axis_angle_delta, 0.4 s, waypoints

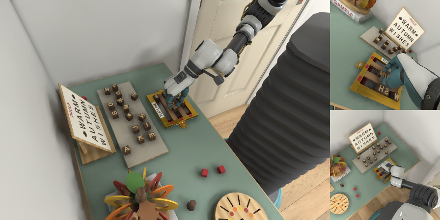R 300 -361 35, 2 0 -100, 94 -35 1, 6, tips 15 32 124, 16 62 125, 7 45 63, -10 43 56, -22 42 51. Base. Camera 707 -90 597, -50 -38 -78, -68 73 8

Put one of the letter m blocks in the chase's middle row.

position: 0.0 0.0 -0.1; gripper: 0.7; thumb: 0.0 -0.2 0.0; index: 0.0 0.2 0.0; middle: 0.0 -0.1 0.1; ring: 0.0 0.0 0.0; little: 0.0 0.0 0.0
base: 0.0 0.0 0.0
